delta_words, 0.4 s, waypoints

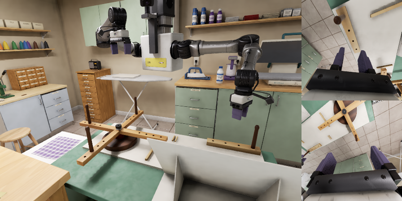R -160 23 882, 0 100 0, -77 0 64, 94. L 398 320 668, 0 100 1, -81 0 -58, 39. Base. Camera 520, -1 33 94, 100 4 0

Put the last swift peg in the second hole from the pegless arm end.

R right 0 L right 77 down 23 near 29 tipaway 0 B500500500
